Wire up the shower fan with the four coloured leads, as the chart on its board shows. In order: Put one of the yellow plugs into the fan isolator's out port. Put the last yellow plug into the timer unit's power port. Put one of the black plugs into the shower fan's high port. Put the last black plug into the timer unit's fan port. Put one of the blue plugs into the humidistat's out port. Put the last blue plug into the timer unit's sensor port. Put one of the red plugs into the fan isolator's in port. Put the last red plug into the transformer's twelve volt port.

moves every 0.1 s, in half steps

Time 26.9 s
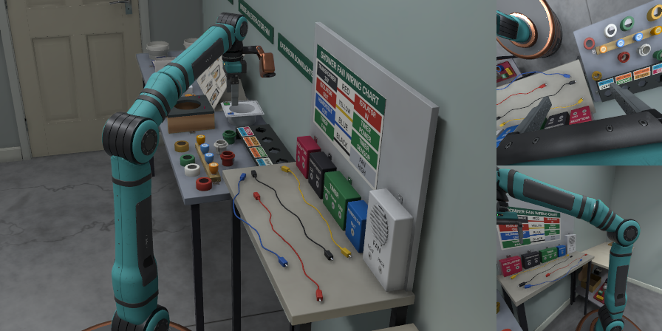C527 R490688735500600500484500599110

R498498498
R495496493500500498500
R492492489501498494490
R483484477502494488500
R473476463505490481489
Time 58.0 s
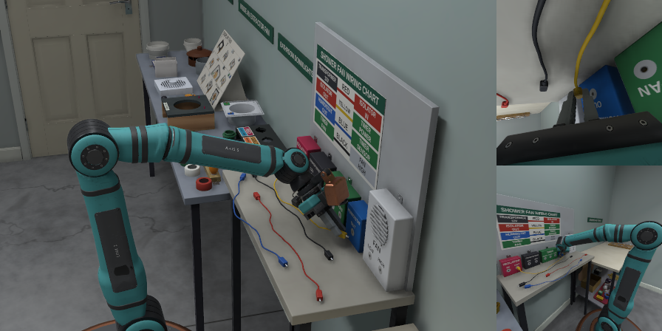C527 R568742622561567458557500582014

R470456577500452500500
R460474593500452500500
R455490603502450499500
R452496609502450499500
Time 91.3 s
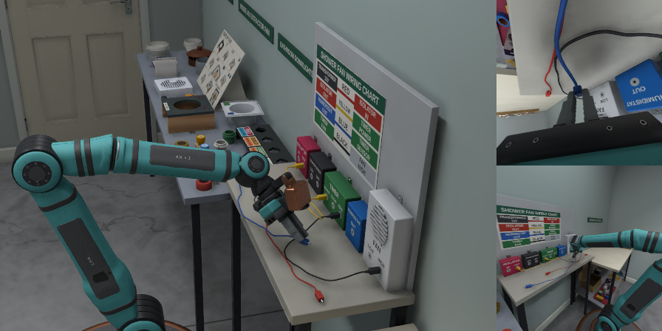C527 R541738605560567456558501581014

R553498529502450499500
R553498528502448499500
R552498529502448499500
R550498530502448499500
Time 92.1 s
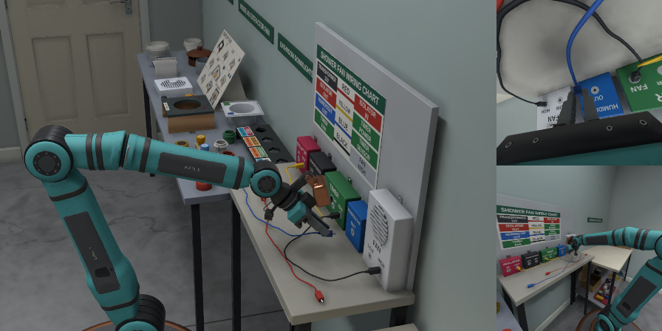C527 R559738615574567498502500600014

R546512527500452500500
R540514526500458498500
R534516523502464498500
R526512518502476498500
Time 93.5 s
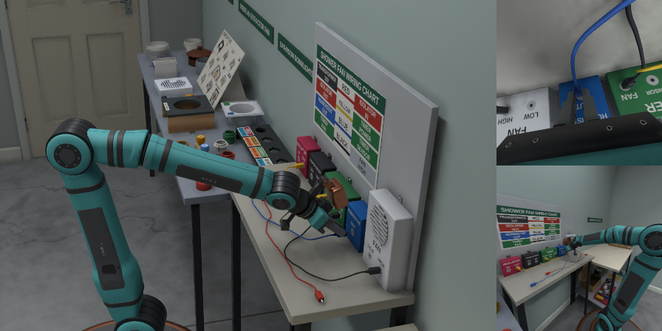C527 R569742621573566519475500597014

R521498507
R521498505
R521498505
R527500507
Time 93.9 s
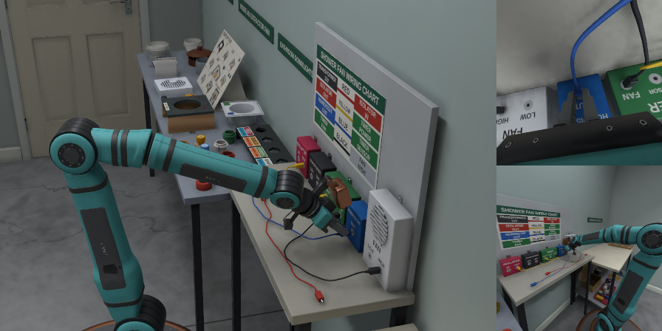C527 R571742621572567519475500597014

R529502507
R531502508
R533504508
R535504509
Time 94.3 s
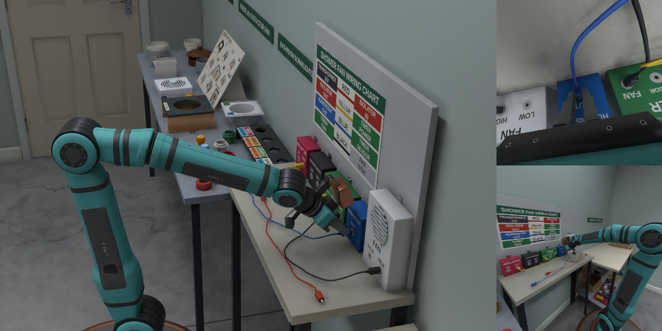C527 R572742621571568518475500597014

hold
hold
hold
hold
R514502503
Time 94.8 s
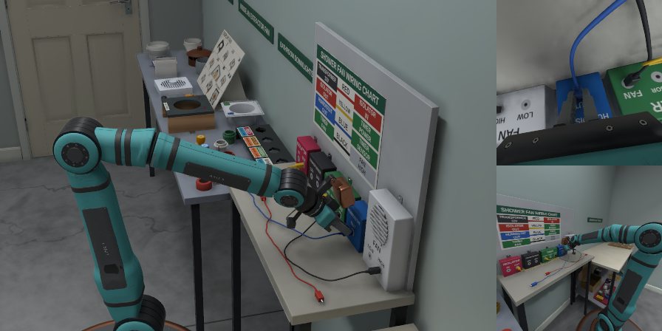C527 R573742622571568519475500597014

R500500500
R496500499
hold
R496498499
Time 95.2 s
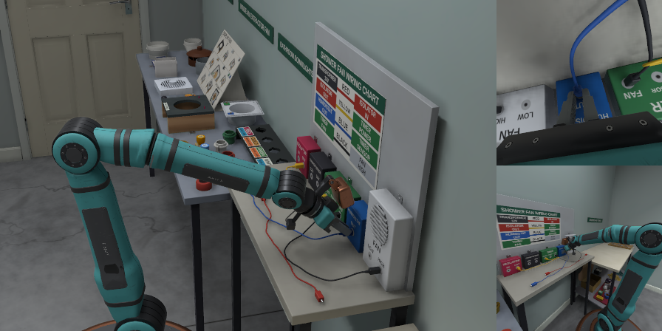C527 R573742622572566519475500597014

hold
hold
R496498499500500498518
hold
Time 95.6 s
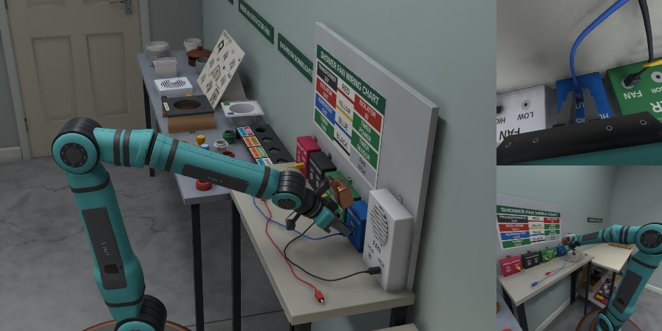C527 R573742622573566519475500597026

hold
hold
R495496503500496500500
R488492505500492500500
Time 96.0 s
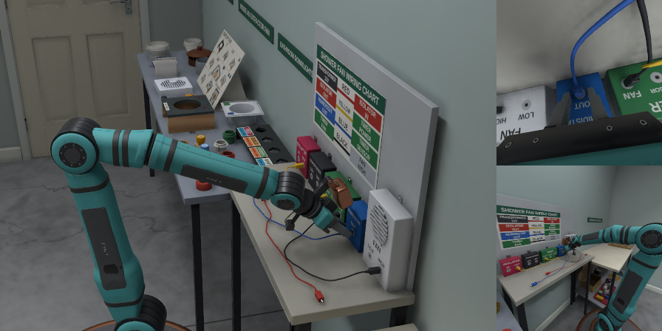C527 R572742622573566520474500597032

R476486512500482500500
R461478522500470500500
R443474544500460500500
R425476570500454500500
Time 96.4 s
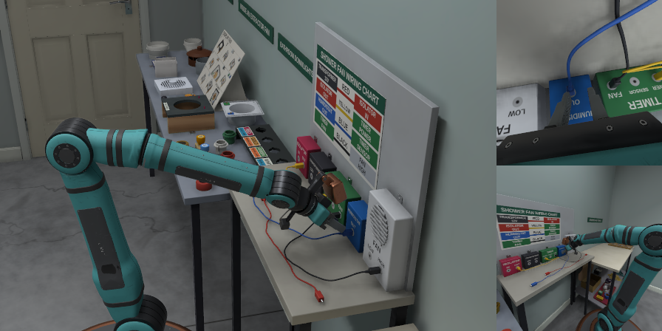C527 R566739626569566531459500591032

R412484594500454500500
R405490609500454500500
R401494618500456500500
R400498624499456502500
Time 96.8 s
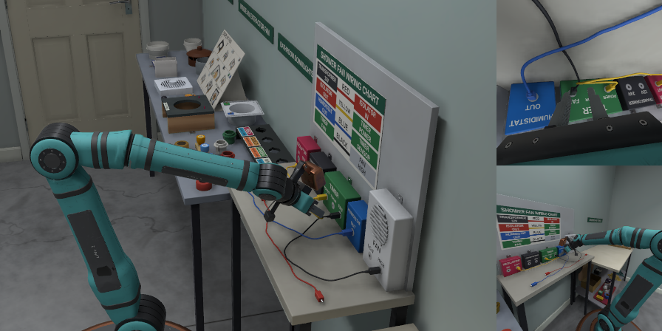C527 R551738643559566546438501578032

R399498622500456503500
R400500622500456503500
R399500622501456501500
R397498621501456501500
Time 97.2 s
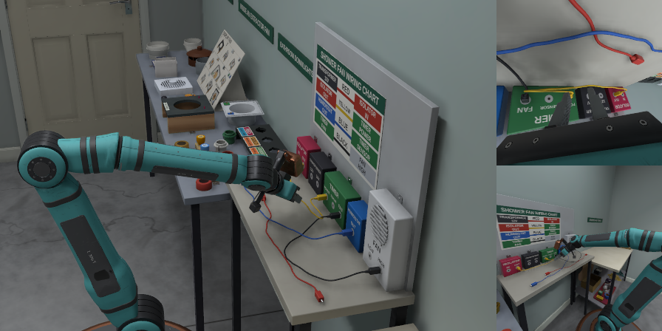C527 R536738663546566559421500561032

R395498621501456502500
R397498620501456502500
R397500621501456502500
R398498620500456500500
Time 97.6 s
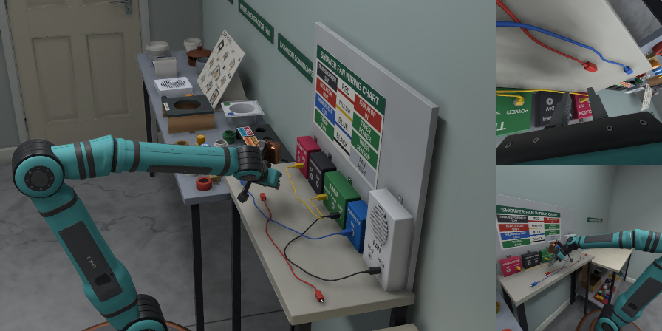C527 R520738682531567568409500541032

R399498616500458500500
R406498606501460502500
R416498593501464502500
R431500578501470502500
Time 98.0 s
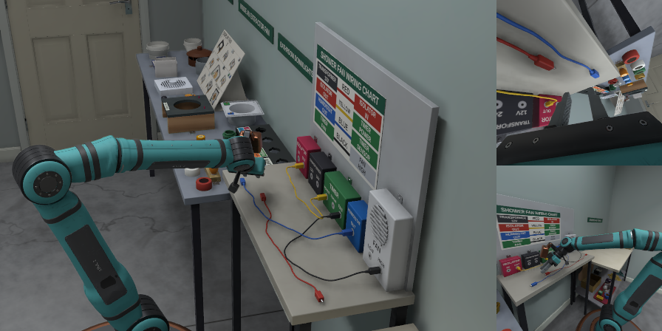C527 R507738697517567572403500523032

R446498560500478500500
R463500542500484502500
R476498524
hold
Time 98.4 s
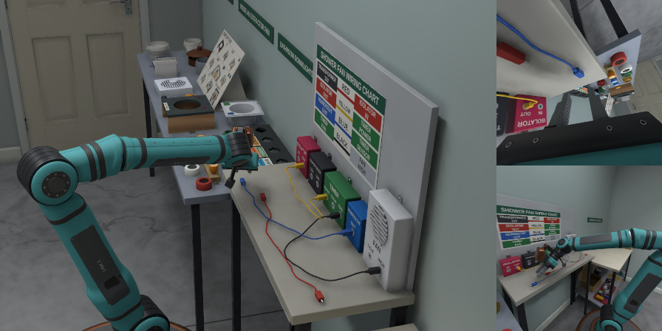C527 R499738706509567573401500512032

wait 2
R498498500
hold
R498500500500498498500
R498502502500494498500
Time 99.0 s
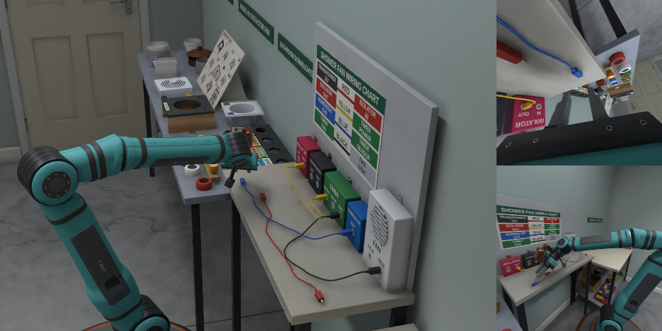C527 R499738706508567574401500511032

R498506504500488500500
R499512510502478500500
R501520514502466500500
R501528518500458500500
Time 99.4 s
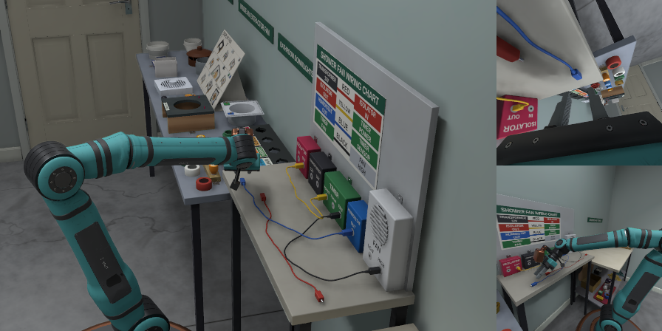C527 R499740708499567575400500499032

R500534518500456500500
R499542516500464500500
R496548514500476500500
R496544510500486500500
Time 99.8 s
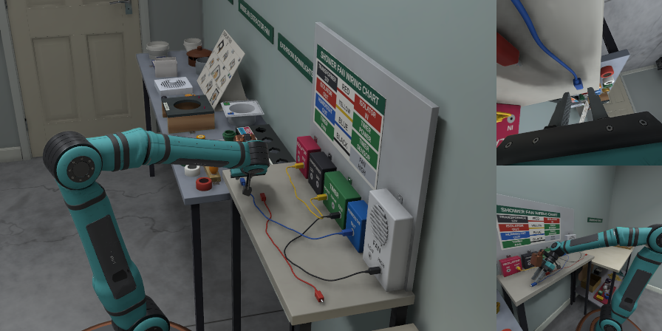C527 R499746710486567573402500481032

R495534505
R498518502
hold
hold
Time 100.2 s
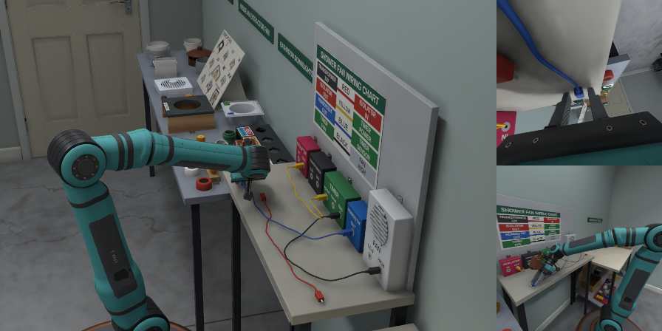C527 R499751711484567573403500478032

R498498500500500500468
hold
hold
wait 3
R503488497500504500500
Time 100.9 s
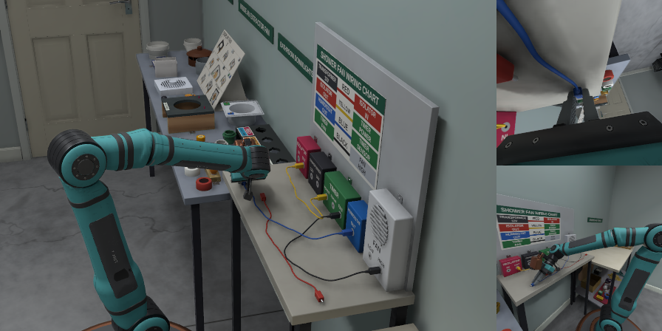C527 R499751711483567573403500478014

R505476495500510500500
R512454490500520500500
R520438484500530500500
R534434472500540500500
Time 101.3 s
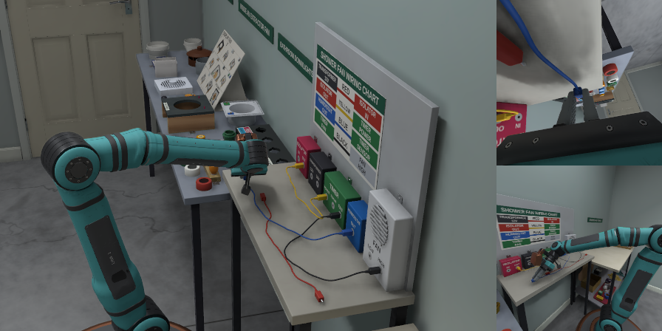C527 R502744710491567574401500489014

R546442458500546500500
R559460447500550498500
R567478437500552498500
R572490430500554498500
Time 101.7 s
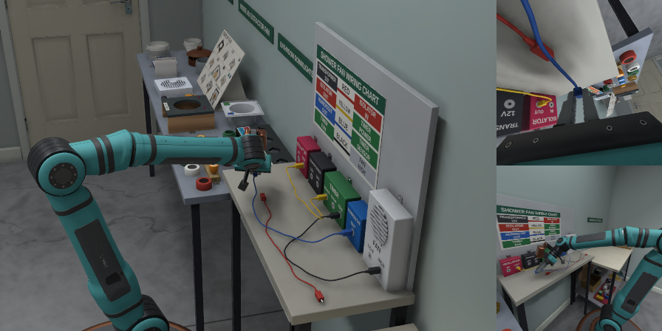C527 R511738701512567573401499516014

R573496426500554498500
R573498426500552498500
R574500425499552498500
R575500424500552500500
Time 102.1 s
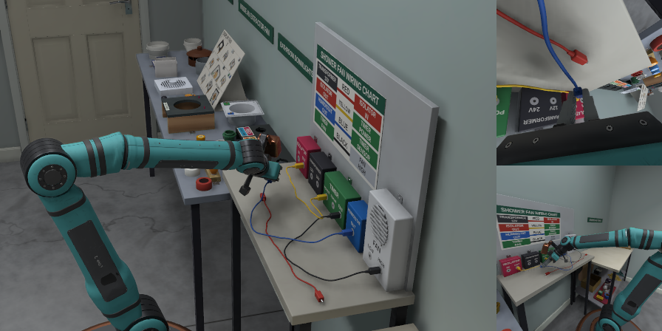C527 R523738689532567567410500544014

R573500424500554500500
R572500423499554498500
R571498422499552498500
R572498422499552498500
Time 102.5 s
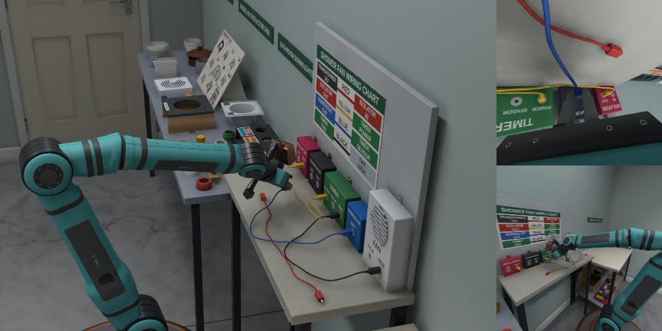C527 R535738677550567555426499568014

R571498420499552498500
R571500421499554499500
R570502423498554499500
R566508429497552500500
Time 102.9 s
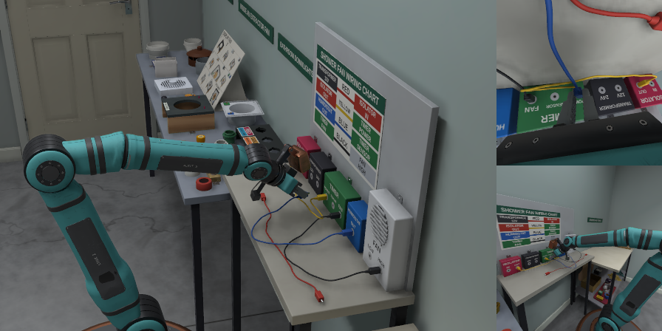C527 R547738665564567538449499586014

R563516438498550499500
R554522454498544499500
R545524470499536497500
R535520486498524499500
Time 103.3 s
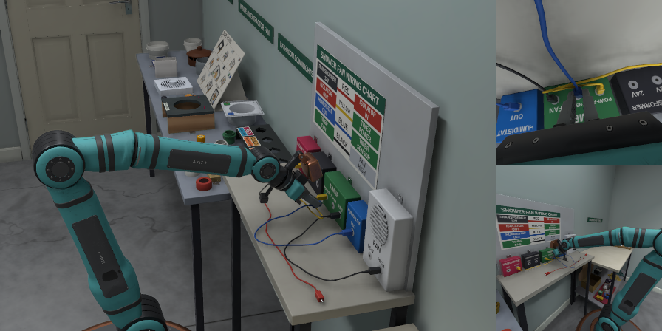C527 R555742657571567522471500596014

R527512494500514500500
R517504499500506500500
R508500500
hold
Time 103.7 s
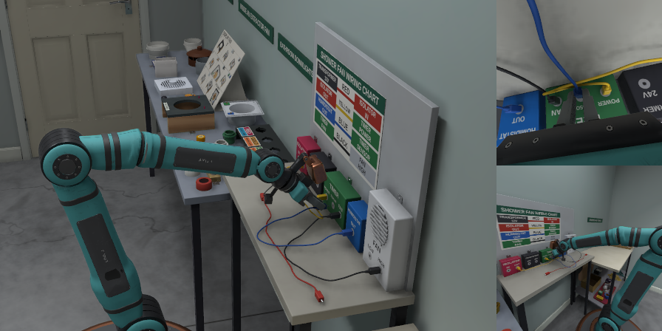C527 R559743657572567519475500597014

hold
hold
R504500499501500498500
R510500501501500496500
R516500502
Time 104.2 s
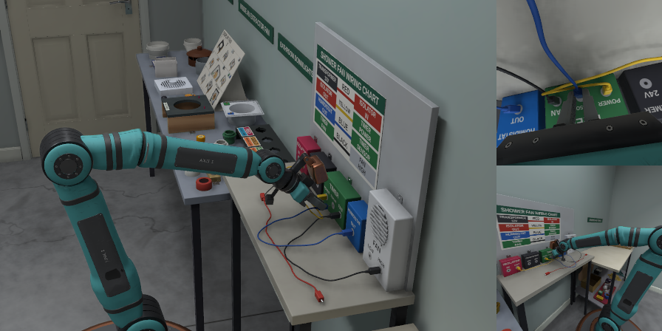C527 R559743657572566519475500597014

R520498503
R522498504
R523498506
R523500506
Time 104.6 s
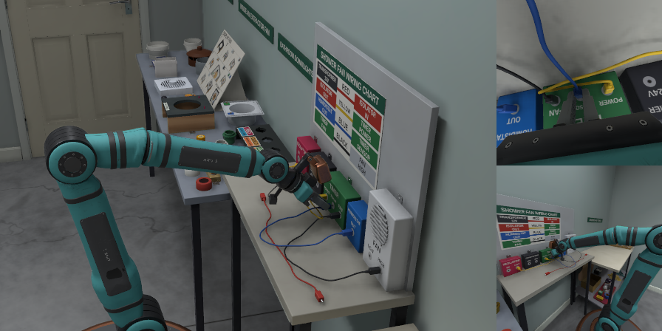C527 R562743658573566519475500597014

R527502507
R529504507
R533504508
R535504509
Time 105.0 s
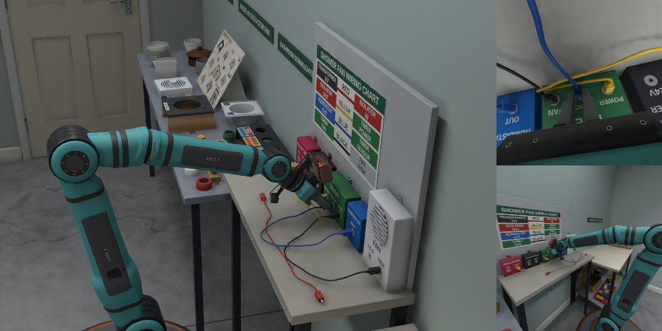C527 R563743658572567519475500597014

hold
R529504507
R504500501500500500500
hold
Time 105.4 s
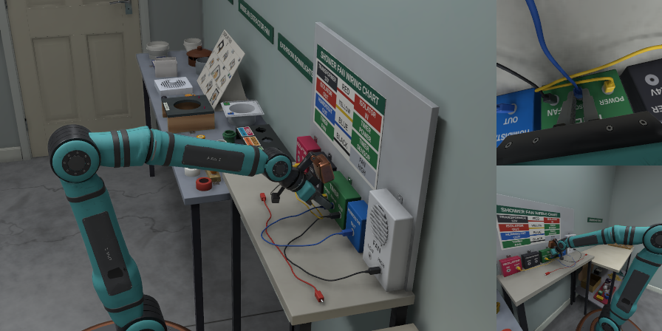C527 R564743658572567518475500597014

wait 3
R504500501
R500500500
hold
R496500499
hold
R494500499501498496500
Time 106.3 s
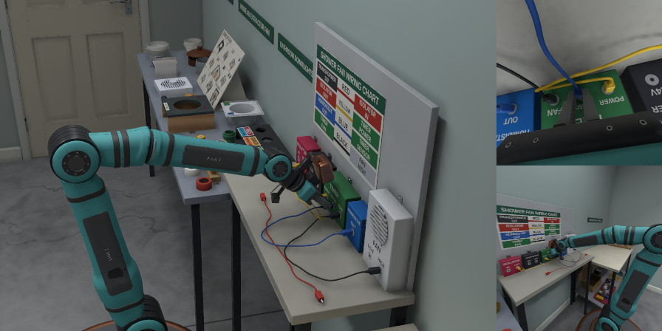C527 R564743658572567519475500597014

hold
R494500499501498496500
hold
hold
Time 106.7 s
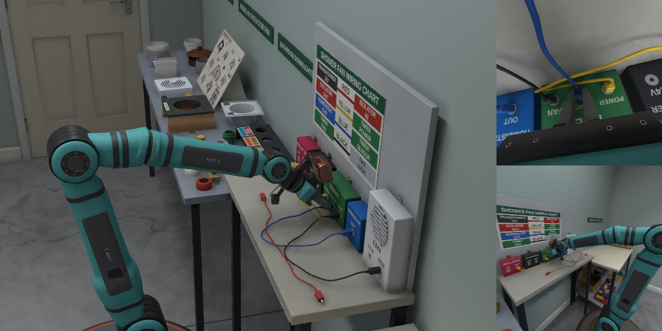C527 R564743658573566519475500597014

R494500499
hold
hold
R498498500500500500500
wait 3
R498498500500500500518
hold
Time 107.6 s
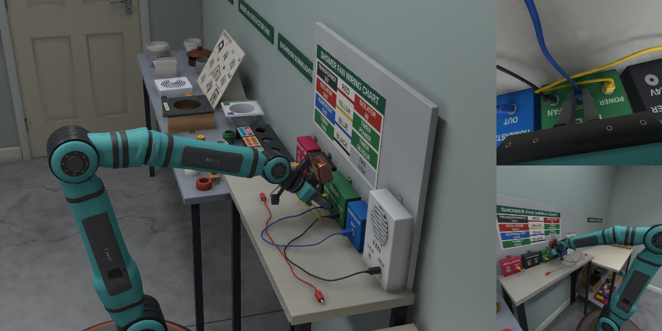C527 R564743658573565519475500597022

hold
hold
R496496499
R488494499500494500500
R477490500500486500500
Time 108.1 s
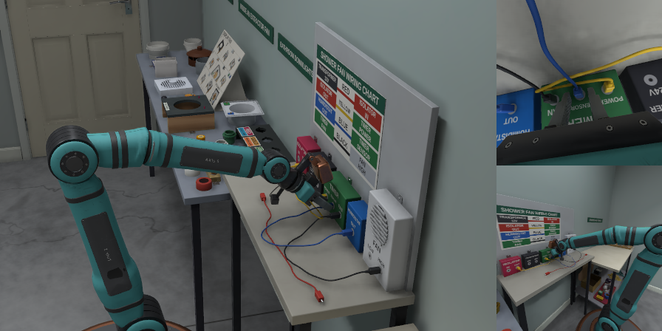C527 R563743658573566520474500596032

R464482503500476500500
R455474506500466500500
R449470509500458500500
R448474513500452500500
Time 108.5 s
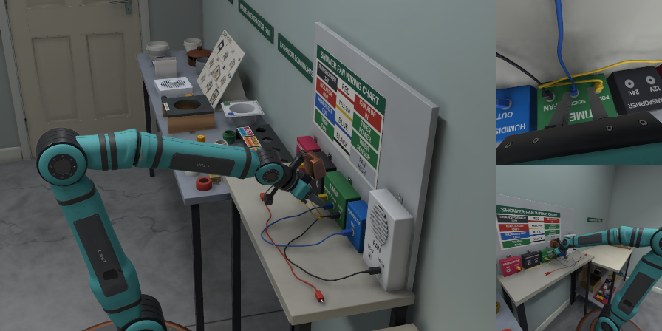C527 R557740659569566531459500591032

R453480516500450500500
R456484520500448500500
R460488520500448500500
R460490518500448500500
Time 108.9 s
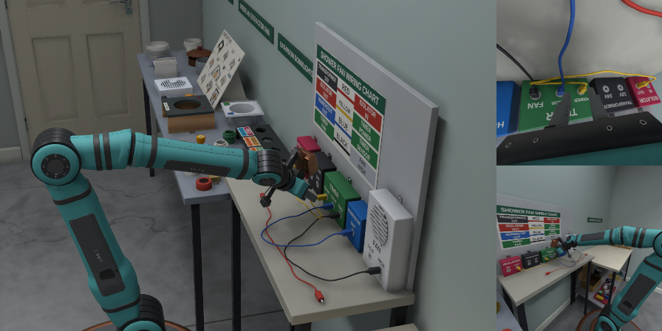C527 R550737661557566548436500577032

R459492518500448500500
R458492518500448500500
R458494516500448500500
R458494515500448500500
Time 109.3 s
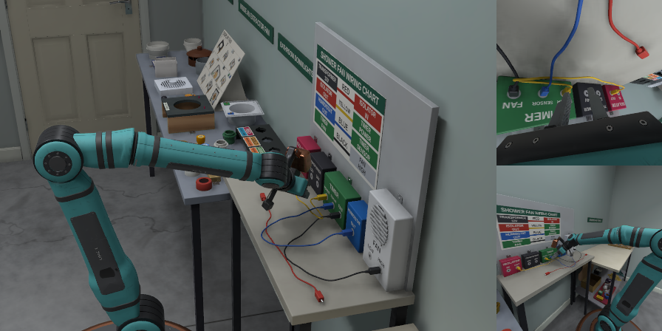C527 R543737664541566562417500555032

R457492514501448502500
R457492513501448502500
R455492512501448502500
R456494513500450500500
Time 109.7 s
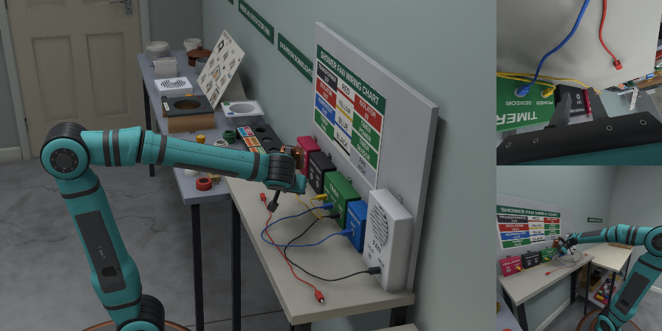C527 R537736666522566572404500529032

R455494511500450500500
R457494510498450500500
R457494509498448502500
R457494510498448502500
